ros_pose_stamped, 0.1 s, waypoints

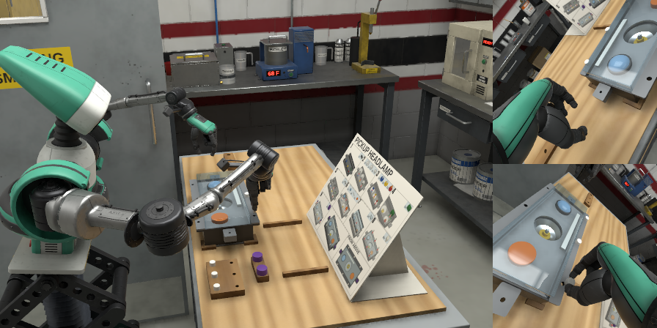R 552 -66 118, 1 1 -100, 4 100 1, 4, tips 15 32 125, 16 58 126, 6 45 63, -10 43 56, -22 42 51. L 449 318 137, 1 0 -100, -87 49 -1, 22, tips 15 -21 124, 15 -73 125, 6 -43 74, -10 -40 66, -21 -39 59. Base. Camera 348 -1269 773, 14 91 -40, 99 -17 -3
right_pose: {position: {x: 0.5519, y: -0.0659, z: 0.1179}, orientation: {x: 0.021, y: 1.000, z: 0.006, w: 0.004}}
right_gripper: {position: 0.0040}
right_thumb: {thumb_x: 0.0151, thumb_y: 0.0324, thumb_z: 0.1246}
right_index: {index_x: 0.0158, index_y: 0.0579, index_z: 0.1260}
right_middle: {middle_x: 0.0061, middle_y: 0.0449, middle_z: 0.0628}
right_ring: {ring_x: -0.0100, ring_y: 0.0433, ring_z: 0.0556}
right_little: {little_x: -0.0219, little_y: 0.0419, little_z: 0.0510}
left_pose: {position: {x: 0.4493, y: 0.3180, z: 0.1366}, orientation: {x: -0.504, y: 0.864, z: -0.004, w: 0.003}}
left_gripper: {position: 0.0218}
left_thumb: {thumb_x: 0.0150, thumb_y: -0.0211, thumb_z: 0.1239}
left_index: {index_x: 0.0154, index_y: -0.0727, index_z: 0.1249}
left_middle: {middle_x: 0.0057, middle_y: -0.0431, middle_z: 0.0738}
left_ring: {ring_x: -0.0097, ring_y: -0.0399, ring_z: 0.0656}
left_little: {little_x: -0.0212, little_y: -0.0390, little_z: 0.0594}
base: {forward: 0.0000, left: 0.0000, turn_left: 0.000}

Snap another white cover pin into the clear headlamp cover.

right_pose: {position: {x: 0.5519, y: -0.0634, z: 0.1126}, orientation: {x: 0.021, y: 1.000, z: -0.012, w: -0.004}}
right_gripper: {position: 0.0000}
right_thumb: {thumb_x: 0.0161, thumb_y: 0.0413, thumb_z: 0.1223}
right_index: {index_x: 0.0176, index_y: 0.0489, index_z: 0.1232}
right_middle: {middle_x: 0.0060, middle_y: 0.0438, middle_z: 0.0639}
right_ring: {ring_x: -0.0103, ring_y: 0.0428, ring_z: 0.0557}
right_little: {little_x: -0.0215, little_y: 0.0419, little_z: 0.0512}
left_pose: {position: {x: 0.4496, y: 0.3179, z: 0.1363}, orientation: {x: -0.504, y: 0.864, z: -0.004, w: 0.003}}
left_gripper: {position: 0.0220}
left_thumb: {thumb_x: 0.0151, thumb_y: -0.0208, thumb_z: 0.1239}
left_index: {index_x: 0.0153, index_y: -0.0728, index_z: 0.1249}
left_middle: {middle_x: 0.0057, middle_y: -0.0432, middle_z: 0.0739}
left_ring: {ring_x: -0.0098, ring_y: -0.0400, ring_z: 0.0655}
left_little: {little_x: -0.0209, little_y: -0.0390, little_z: 0.0595}
base: {forward: -0.0003, left: -0.0004, turn_left: 0.000}
